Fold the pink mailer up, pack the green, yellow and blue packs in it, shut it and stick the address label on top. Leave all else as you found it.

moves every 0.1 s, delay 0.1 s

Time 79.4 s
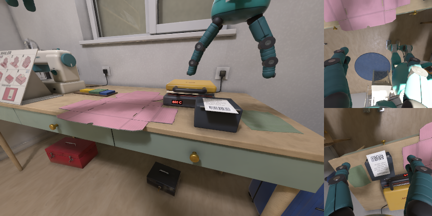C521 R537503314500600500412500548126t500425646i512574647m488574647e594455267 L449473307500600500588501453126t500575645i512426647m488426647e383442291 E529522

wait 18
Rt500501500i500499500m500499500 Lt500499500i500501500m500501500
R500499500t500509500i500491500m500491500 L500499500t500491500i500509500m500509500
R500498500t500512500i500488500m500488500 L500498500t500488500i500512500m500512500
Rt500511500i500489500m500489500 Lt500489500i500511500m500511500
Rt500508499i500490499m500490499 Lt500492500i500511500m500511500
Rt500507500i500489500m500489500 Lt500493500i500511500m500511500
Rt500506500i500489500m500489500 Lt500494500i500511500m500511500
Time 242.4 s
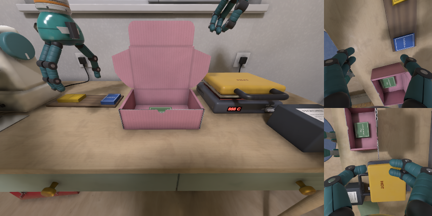C531 R544495350469595501501500600046t500468629i512531630m488531631e603454288 L437526330496600500526501596105t500562645i512439647m488439647e388475275 E500531

L446504527501481502500
L448505531501486503500
L450506533501490503500
L452506534501492503500
L468504523
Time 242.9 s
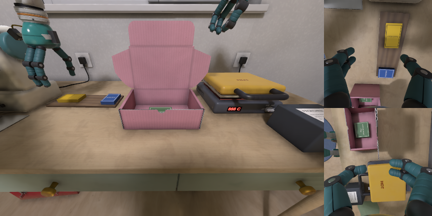C531 R544495350469595501501500600046t500468629i512531630m488531631e603454288 L409529347492600499500501600105t500562645i512439647m488439647e388474276 E500531

L488502509501499501500
hold
hold
hold
hold
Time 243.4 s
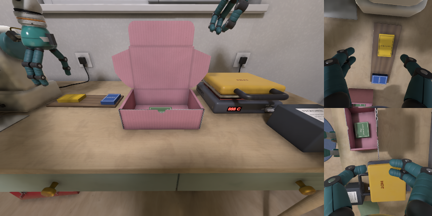C531 R544495350469595501501500600046t500468629i512531630m488531631e602453288 L406529349492600500499500600105t500562645i512439647m488439647e389474277 E500531

L499516501
L497532502
L496537503
L497532504
L499526504500500501500
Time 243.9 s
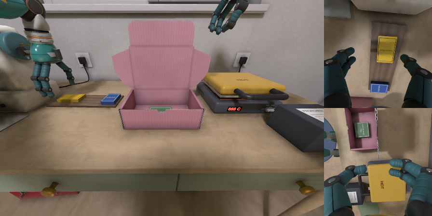C531 R544495350469595501501500600046t500468629i512531630m488531631e603454288 L404543351492600500499500600105t500562645i512439647m488439647e391480277 E500531

L500520505
L500515504
L500513502
L499511500
L499510500
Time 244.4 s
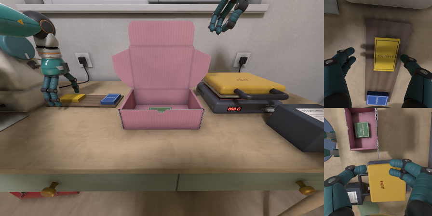C531 R544495350469595501501500600046t500468629i512531630m488531631e602453288 L404552352491600500499500600105t500562645i512439647m488439647e394484279 E500531

L500507500
hold
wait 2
Lt500496500i500504500m500504500
Lt500488500i500512500m500512500
Li500512500m500512500
